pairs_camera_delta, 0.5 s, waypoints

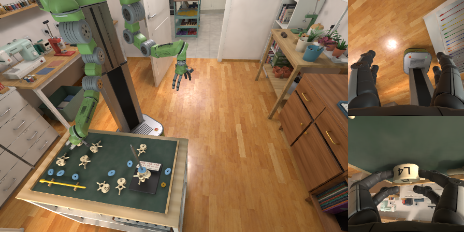R -652 166 1058, -52 33 78, -47 66 -59, 43, tips 18 -29 131, 18 30 131, -18 23 129, -18 -23 129. L 57 -236 1125, 6 69 73, -63 59 -51, 126, tips 18 74 147, 18 -74 147, -18 -74 147, -18 74 147. Base. Camera 877, -6 -69 -72

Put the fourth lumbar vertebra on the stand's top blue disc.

R: position x=+113 y=-43 z=-137 rotation rx=-1.2 ry=-14.5 rz=-15.4 grip=-15 thumb thumb_x=+0 thumb_y=+4 thumb_z=-2 index index_x=+0 index_y=-6 index_z=-2 middle middle_x=+0 middle_y=-1 middle_z=+0 ring ring_x=+0 ring_y=+0 ring_z=+0 | L: position x=+0 y=+0 z=+0 rotation rx=-0.1 ry=+0.0 rz=+0.0 | base forward=+0 left=+0 turn_left=+0.0
